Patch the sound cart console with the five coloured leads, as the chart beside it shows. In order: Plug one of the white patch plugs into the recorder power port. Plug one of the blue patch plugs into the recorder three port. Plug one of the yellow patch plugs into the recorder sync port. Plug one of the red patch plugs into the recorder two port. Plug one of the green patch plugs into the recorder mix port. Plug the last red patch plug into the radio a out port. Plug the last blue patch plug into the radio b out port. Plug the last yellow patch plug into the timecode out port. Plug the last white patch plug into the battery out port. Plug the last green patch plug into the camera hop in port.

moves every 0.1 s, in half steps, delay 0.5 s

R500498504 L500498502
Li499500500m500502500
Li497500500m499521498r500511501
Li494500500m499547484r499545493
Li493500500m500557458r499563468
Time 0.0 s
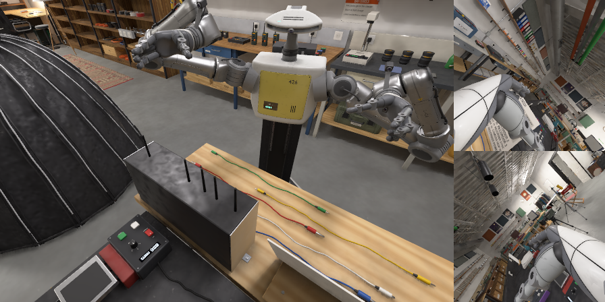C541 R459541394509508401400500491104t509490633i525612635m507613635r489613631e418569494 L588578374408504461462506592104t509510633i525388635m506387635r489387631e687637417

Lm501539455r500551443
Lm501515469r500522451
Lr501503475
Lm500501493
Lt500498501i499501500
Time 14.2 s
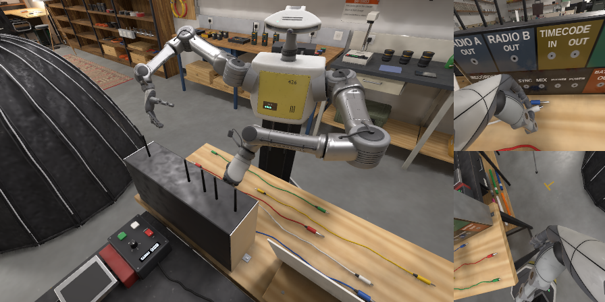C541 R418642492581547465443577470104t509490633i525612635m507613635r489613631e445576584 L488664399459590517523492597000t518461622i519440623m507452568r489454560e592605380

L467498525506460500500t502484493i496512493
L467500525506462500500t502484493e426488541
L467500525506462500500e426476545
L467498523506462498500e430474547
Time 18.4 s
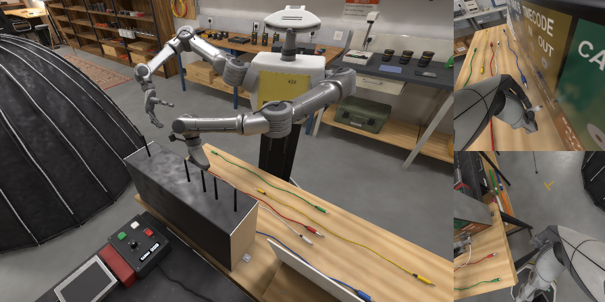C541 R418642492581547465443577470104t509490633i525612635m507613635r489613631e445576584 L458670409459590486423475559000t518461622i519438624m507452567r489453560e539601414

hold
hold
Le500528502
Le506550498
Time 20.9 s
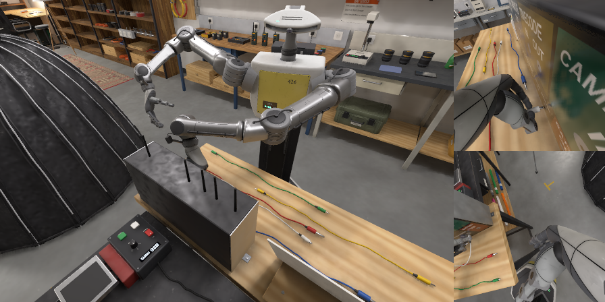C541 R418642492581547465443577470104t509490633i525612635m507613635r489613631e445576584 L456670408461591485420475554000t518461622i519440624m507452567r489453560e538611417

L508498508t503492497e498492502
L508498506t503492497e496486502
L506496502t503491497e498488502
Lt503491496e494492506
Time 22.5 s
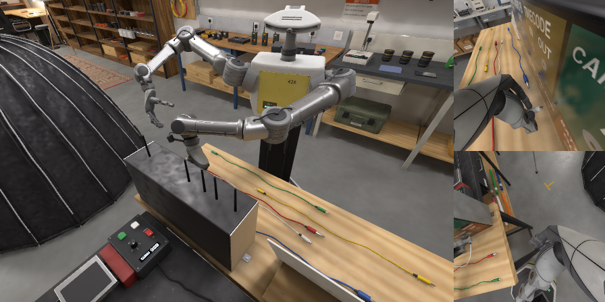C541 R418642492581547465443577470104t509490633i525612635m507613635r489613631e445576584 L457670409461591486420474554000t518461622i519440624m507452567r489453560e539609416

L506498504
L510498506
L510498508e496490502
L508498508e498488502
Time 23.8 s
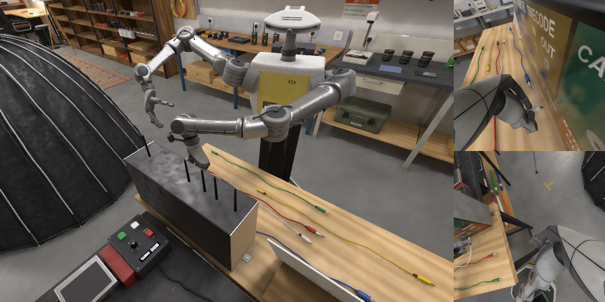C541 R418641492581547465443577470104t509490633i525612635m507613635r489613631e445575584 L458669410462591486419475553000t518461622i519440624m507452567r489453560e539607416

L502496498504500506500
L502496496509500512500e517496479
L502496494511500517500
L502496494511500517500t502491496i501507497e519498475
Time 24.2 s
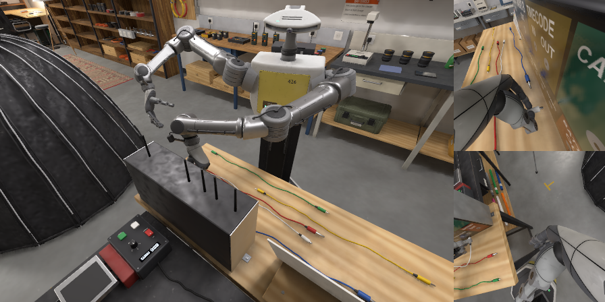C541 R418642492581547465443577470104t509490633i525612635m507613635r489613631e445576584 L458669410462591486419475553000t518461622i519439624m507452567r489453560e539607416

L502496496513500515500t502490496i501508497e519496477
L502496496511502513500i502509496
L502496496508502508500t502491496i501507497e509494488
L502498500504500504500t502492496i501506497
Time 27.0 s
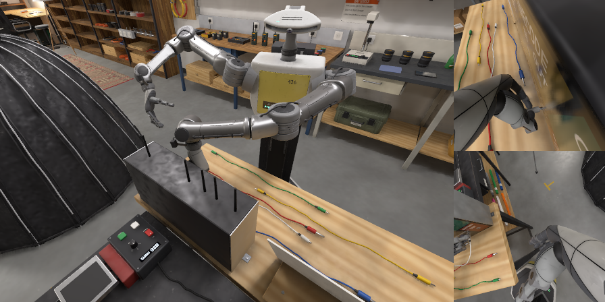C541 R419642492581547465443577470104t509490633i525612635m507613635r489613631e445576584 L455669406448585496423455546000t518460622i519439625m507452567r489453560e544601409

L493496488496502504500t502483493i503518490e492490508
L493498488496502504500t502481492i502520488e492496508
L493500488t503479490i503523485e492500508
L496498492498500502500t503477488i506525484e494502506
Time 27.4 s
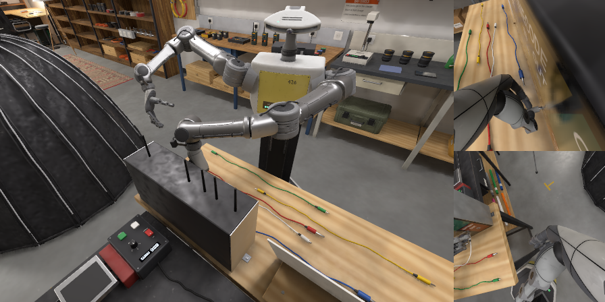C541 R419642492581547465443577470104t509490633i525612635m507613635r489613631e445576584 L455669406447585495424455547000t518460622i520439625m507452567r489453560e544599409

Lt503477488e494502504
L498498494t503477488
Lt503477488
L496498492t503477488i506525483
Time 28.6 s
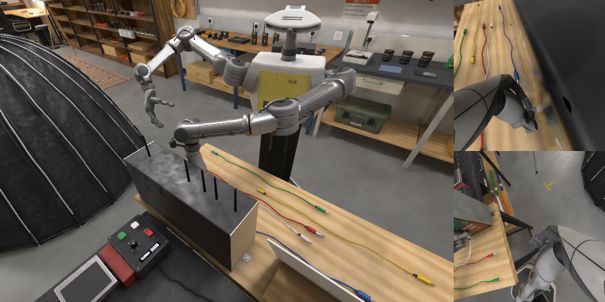C541 R419641492581547465443577470104t509490633i525612635m507613635r489613631e445576584 L453669403445584494425455548000t518460622i519438625m507452567r489453560e543598410

L504498500t502477489
L506498504t502477489
Lt502477489
L506498506t502479490i505523485
Lt502478490i505524484
Lt502477489i505525483
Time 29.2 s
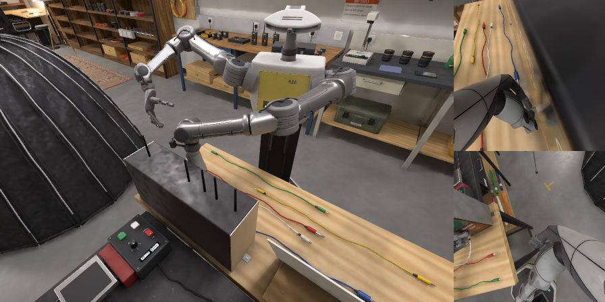C541 R418642492581547465443577470104t509490633i525612635m507613635r489613631e445576584 L453669403445583494425454548000t518460622i519439625m507452567r489453560e543598409

Lt502477489
L504498504t501488495i502513493
L502498502t500501500i499500500
hold
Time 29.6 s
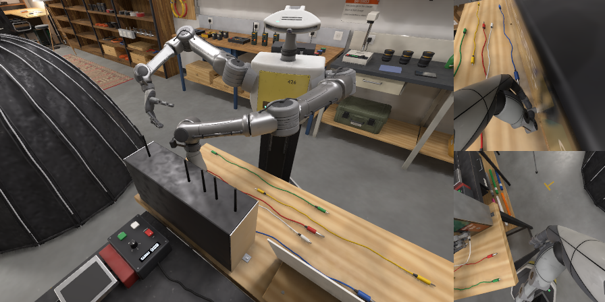C541 R418642492581547465443577470104t509490633i525612635m507613635r489613631e445576584 L453669403445583493425454548000t518460622i519439625m507452567r489453560e543597409

L502496502t500501500i500499500
Lt500501500i500498500
L504496502t500502500
L508492502t499505500i499494500m500500501
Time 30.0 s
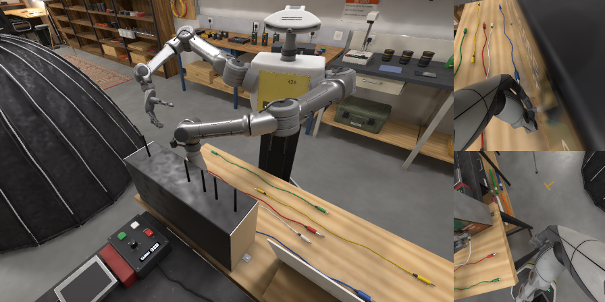C541 R418642492581547465443577470104t509490633i525612635m507613635r489613631e445576584 L453669403445583493425455548000t518460622i520439625m507452567r489453560e543597409

L514484503t499508500i499491499m500501506r500502505
L520476503498502500500t499507500m500502508r500503507
L528470503498504500500m500501508r500503507
L536468502496512500500i500499500m500500506r500501505
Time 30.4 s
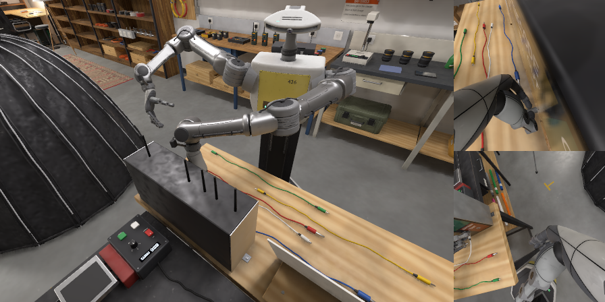C541 R418642492581547465443577470104t509490633i525612635m507613635r489613631e445576584 L453669404445583494425455548001t518461622i519437625m507452567r489453560e543597409

L540474500494520500500m500499504r500500504
L542482498490528500500i500501500
L542488496490534498500m500500501
L542490496488536497500m500500501
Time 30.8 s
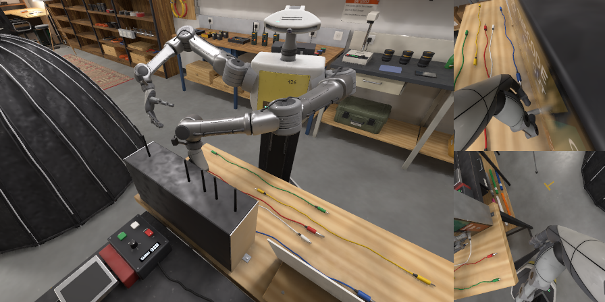C541 R418642492581547465443577470104t509490633i525612635m507613635r489613631e445576584 L456665404445583493426455550012t516469622i518429624m507453574r489456566e546594406

L542492496488536499500
L542494496488538499500
L544494496488538499500
L544492494488538499500
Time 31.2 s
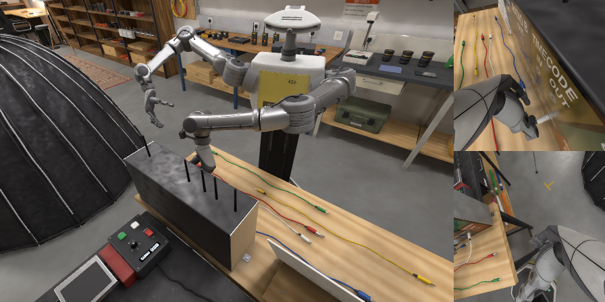C541 R419642492581547465443577470104t509490633i525612635m507613635r489613631e445576584 L463661404444583497435458563013t516470622i518428624m507453579r489456571e555588399

L542492496488536499500
L540492496488536499500
L540494496488536499500
L542492494488538499500
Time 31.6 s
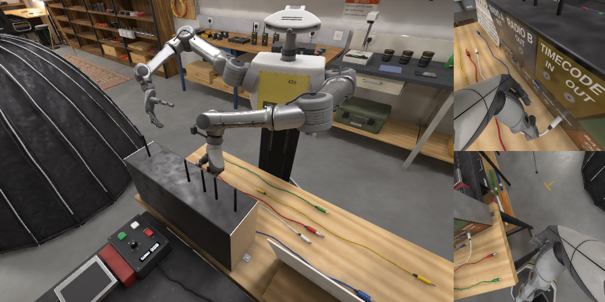C541 R418642492581547465443577470104t509490633i525612635m507613635r489613631e445576584 L472660403445583505454465581013t516470622i518429624m507453580r489456571e565583392

L542492494488538499500
L542494494488536499500
L540496494488536499500
L539500490488536499500
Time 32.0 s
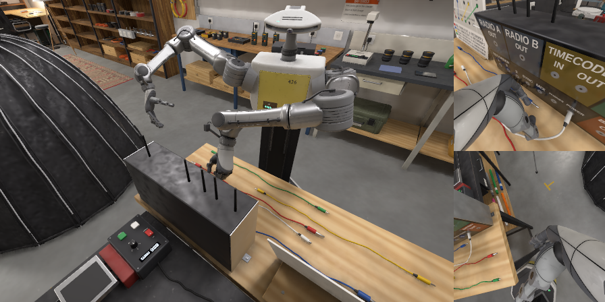C541 R418642492581547465443577470104t509490633i525612635m507613635r489613631e445576584 L480659402447584512477473593013t516470622i518429624m507453580r489456571e575579388

L537506488488538499500
L535512484490538500500
L533516481490538500500
L531516479488536499500
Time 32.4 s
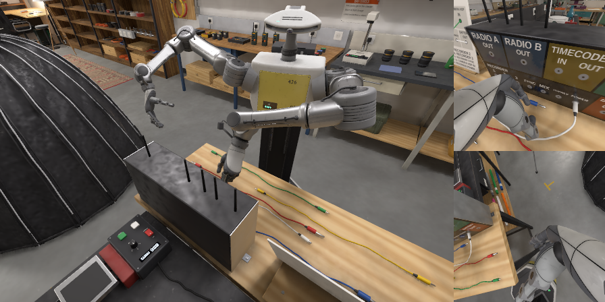C541 R419641492581547465443577470104t509490633i525612635m507613635r489613631e445576584 L488658401451586517503481598013t516470622i518429624m507453580r489456571e586576384

L531516479488536499500
L529514481488536501500
L527514483490532502500
L523510487492526500500
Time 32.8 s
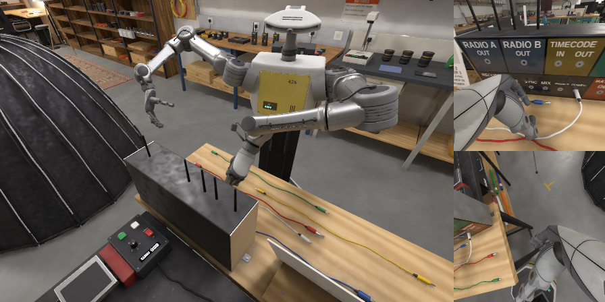C541 R419642492581547465443577470104t509490633i525612635m507613635r489613631e445576584 L495660398457588523529489595013t516470622i518429624m507453580r489456571e597576381

L516506491496516500500
L510502496498510500500
hold
hold
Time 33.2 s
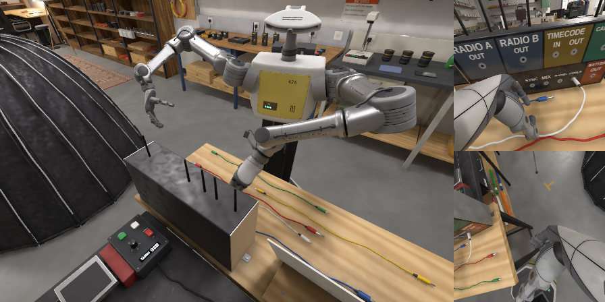C541 R418642492581547465443577470104t509490633i525612635m507613635r489613631e445576584 L501663394464590525553498585013t516470622i518429624m507453580r489456571e606576380

hold
Lt500497501i499496501m500500501
Lt503482503i498475506m499498518r500501507
Lt508454498i503445500m497471548r498491536
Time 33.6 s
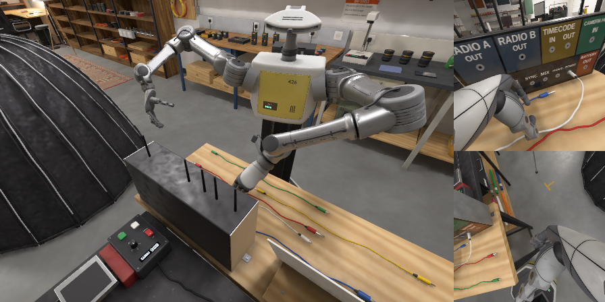C541 R418642492581547465443577470104t509490633i525612635m507613635r489613631e445576584 L504665393467591526562500579013t516470622i518429624m507453580r489456571e608575380

Lt511439485i507433486m497415547r494447557
Lt511448478i509448477m499394513r492399532
Lt506472482i508479486m501417478r494401493
Lt503488489i505492493r498443474
L502498498t501496496i503498498m501489490
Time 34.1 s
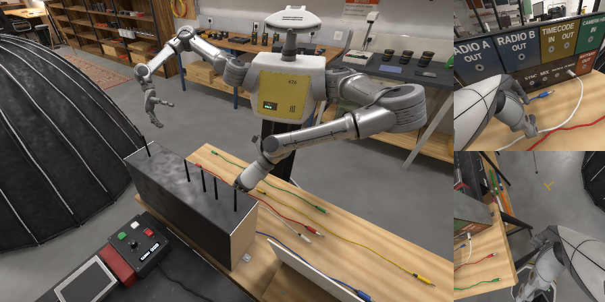C541 R419642492581547465443577470104t509490633i525612635m507613635r489613631e445576584 L504665393467591526562500579010t518459625i516411629m506453593r490458577e608575380

L500498496498500502500t500500499i502507506m500515508r500506505
Lt499508501i503520516m501576510r503550522
Lt498514500i503524517m501608472r507599500
Lt498513499i502518511m501580436r507597449
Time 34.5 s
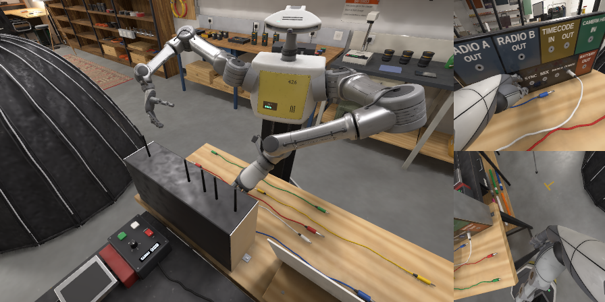C541 R419642492581547465443577470104t509490633i525612635m507613635r489613631e445576584 L504665393467591527562500579034t529400606i527351611m504349623r481353614e608575380

L504496502i501510505r503552434
Lt499506501i500508504
Lt500503500m500500494r501499488
Lt500502500
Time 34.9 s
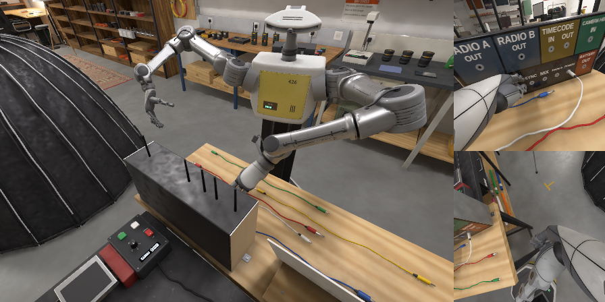C541 R418642492581547465443577470104t509490633i525612635m507613635r489613631e445576584 L504665392467591526562500579002t529401604i530363621m505403636r483383629e608576379

L498502502t500502501m500500497r500500499
L492510504t500501500
L480520503
L466532504500500500500
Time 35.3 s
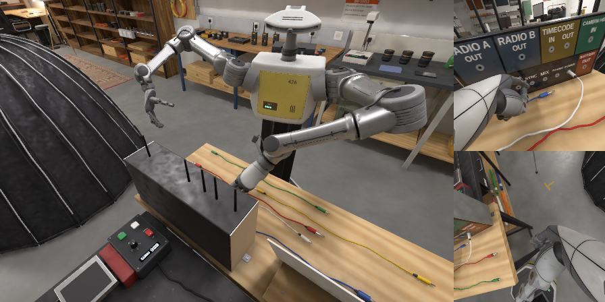C541 R419641492581547465443577470104t509490633i525612635m507613635r489613631e445576584 L504665392466591526562501579000t527413603i532379630m505457572r489459565e609575379

L460540504
L464542504
L476538503
L490532502
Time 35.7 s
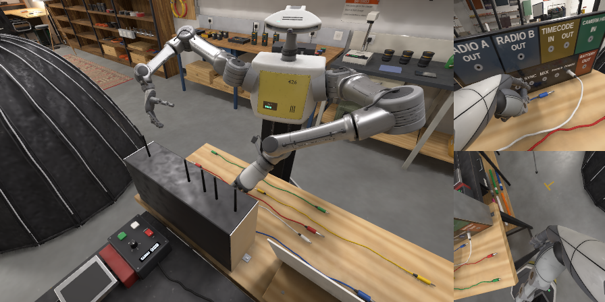C541 R419641492581547465443577470104t509490633i525612635m507613635r489613631e445576584 L502667393467591526562500578000t527414602i531381631m505457570r489459564e606578379

L500526502e482520501
L504518502e488510501
L508510508e496510500
L513502517e504510498
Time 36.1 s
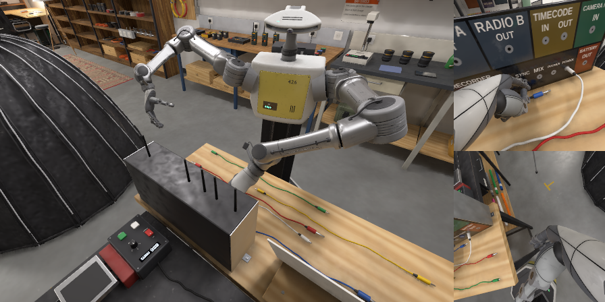C541 R418642492581547465443577470104t509490633i525612635m507613635r489613631e445576584 L494675393467591526562500578000t527414602i531381631m505457570r489459564e598585379

L519498523e512508497
L525498529
L527496531
L525492529
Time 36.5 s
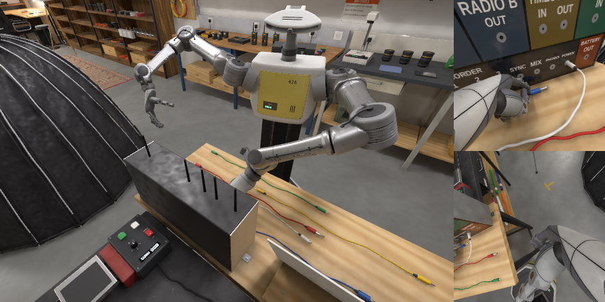C541 R419642492581547465443577470104t509490633i525612635m507613635r489613631e445576584 L494680394467591526562500578000t527414602i531381631m505457570r489459564e597588379

L517482521
L510466508
L498454490500498498500
L487450469
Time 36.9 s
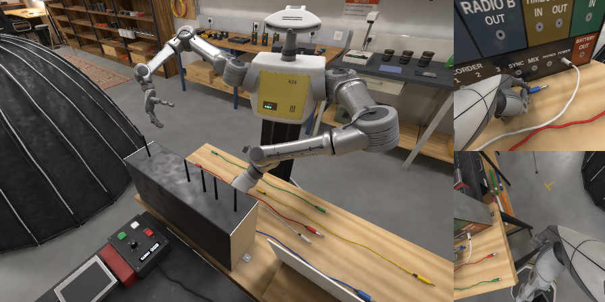C541 R419642492581547465443577470104t509490633i525612635m507613635r489613631e445576584 L497680398466591526562500579000t527414602i531381631m505457570r489459564e600590378

L482458461500498498500
L486470463500498500500
L491482476500498500500
L498490490
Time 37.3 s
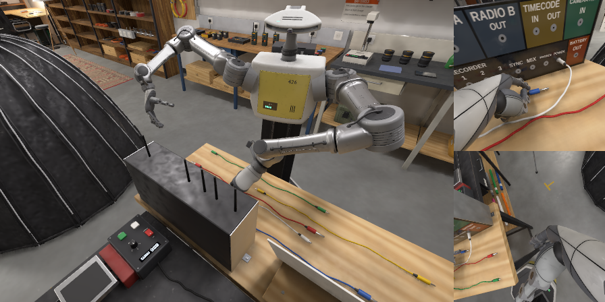C541 R418642492581547465443577470104t509490633i525612635m507613635r489613631e445576584 L500676401466591526562500579000t527414602i531381631m505457570r489459564e602586378

hold
hold
hold
Lt500502502i499500500
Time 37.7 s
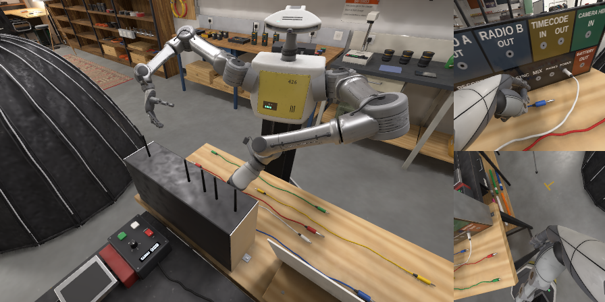C541 R418642492581547465443577470104t509490633i525612635m507613635r489613631e445576584 L496668394467591525560500580000t527414602i531381631m505457570r489459564e601579380

Lt496515515i495502501m501499501
Lt489546532i490504502m501499504r500499502
Lt485574531i489505503m501497507r500499505
Lt487570516i492505502
Lt492550499i495504501m500498505r500498505
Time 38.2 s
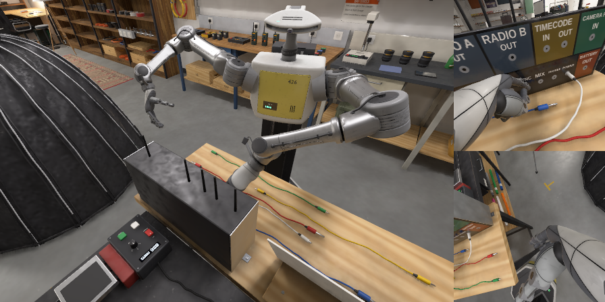C541 R418642492581547465443577470104t509490633i525612635m507613635r489613631e445576584 L496668393467591525560500580000t527415602i531381631m505457570r489459564e601579380

Lt496526495m500499504
Li499500500
hold
Lr500500501
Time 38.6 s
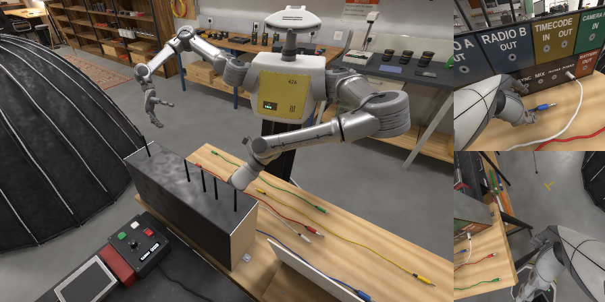C541 R419642492581547465443577470104t509490633i525612635m507613635r489613631e445576584 L496668393467591525560500580048t512485638i519386634m506454577r489458568e601579380

hold
hold
hold
hold
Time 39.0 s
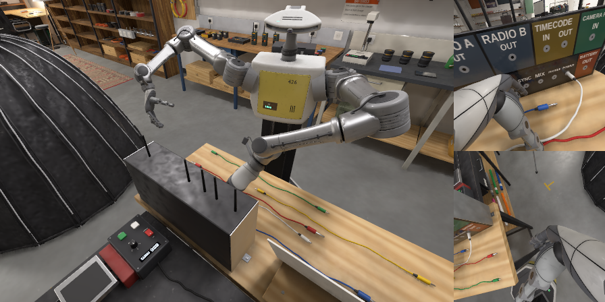C541 R418642492581547465443577470104t509490633i525612635m507613635r489613631e445576584 L496668393467591525560500580074t509510633i517388634m506453580r489457572e601579380

Lt500497501i499505501
L502496500t501493501i500509501
L500496500498502502500t502490501i500511501
L500496498t502490500i500511500
L500498498498504502500t502491500i500510498
L500498496t502491497i500510494
L498498498498506502500t502490494i500510492
L498498498t503490491i500509491
